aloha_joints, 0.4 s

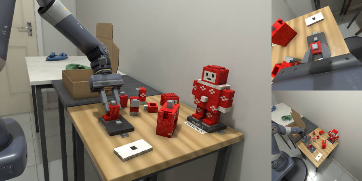R joints -4 30 101 -48 67 126, 434 -127 56, -6 -69 -72, -100 9 0, 31. Torso joints 355. Base. Camera 132 -676 321, 55 78 -30, 82 -56 6
[-0.066, 0.518, 1.769, -0.834, 1.164, 2.195, 0.28, 0.355, 0.000, 0.000, 0.000]

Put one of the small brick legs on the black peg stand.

[-0.061, 0.518, 1.775, -0.833, 1.151, 2.197, 0.41, 0.355, 0.000, 0.000, 0.000]
